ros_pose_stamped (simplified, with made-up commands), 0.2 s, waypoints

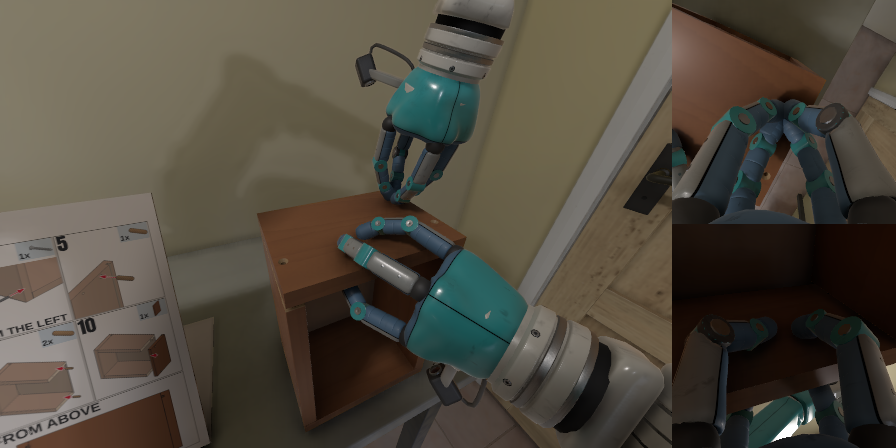R 344 46 235, 53 85 2, -61 37 70, 19, tips 0 -16 122, 17 0 122, 0 16 123, -16 0 123. L 444 17 256, 13 23 -96, 94 28 19, 1, tips 0 7 124, 6 0 124, 0 -7 123, -6 0 123. Base. Head 14 31. Camera 163 22 374, 83 21 -52, 25 -97 0
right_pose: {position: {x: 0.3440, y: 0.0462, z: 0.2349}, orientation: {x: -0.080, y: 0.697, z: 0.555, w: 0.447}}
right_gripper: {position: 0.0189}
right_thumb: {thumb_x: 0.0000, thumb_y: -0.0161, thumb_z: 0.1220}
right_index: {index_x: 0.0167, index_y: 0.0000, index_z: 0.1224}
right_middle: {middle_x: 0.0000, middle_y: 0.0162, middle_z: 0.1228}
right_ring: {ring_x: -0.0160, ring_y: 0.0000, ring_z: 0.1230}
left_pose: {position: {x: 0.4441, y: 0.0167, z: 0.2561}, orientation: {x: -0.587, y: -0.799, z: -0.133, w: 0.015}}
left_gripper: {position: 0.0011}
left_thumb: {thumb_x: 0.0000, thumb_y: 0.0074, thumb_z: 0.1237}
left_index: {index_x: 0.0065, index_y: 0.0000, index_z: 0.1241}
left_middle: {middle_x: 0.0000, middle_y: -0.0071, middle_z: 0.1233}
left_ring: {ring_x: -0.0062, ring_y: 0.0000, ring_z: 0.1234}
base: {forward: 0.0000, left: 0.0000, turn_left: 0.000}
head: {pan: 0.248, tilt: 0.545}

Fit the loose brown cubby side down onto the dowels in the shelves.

right_pose: {position: {x: 0.3437, y: 0.0459, z: 0.2354}, orientation: {x: -0.082, y: 0.697, z: 0.555, w: 0.447}}
right_gripper: {position: 0.0039}
right_thumb: {thumb_x: 0.0000, thumb_y: -0.0061, thumb_z: 0.1170}
right_index: {index_x: 0.0017, index_y: 0.0000, index_z: 0.1144}
right_middle: {middle_x: -0.0010, middle_y: 0.0012, middle_z: 0.1148}
right_ring: {ring_x: -0.0010, ring_y: 0.0000, ring_z: 0.1150}
left_pose: {position: {x: 0.4436, y: 0.0175, z: 0.2512}, orientation: {x: -0.587, y: -0.798, z: -0.132, w: 0.016}}
left_gripper: {position: 0.0000}
left_thumb: {thumb_x: 0.0000, thumb_y: 0.0033, thumb_z: 0.1207}
left_index: {index_x: 0.0004, index_y: 0.0000, index_z: 0.1203}
left_middle: {middle_x: 0.0000, middle_y: -0.0011, middle_z: 0.1203}
left_ring: {ring_x: -0.0005, ring_y: 0.0000, ring_z: 0.1202}
head: {pan: 0.250, tilt: 0.545}
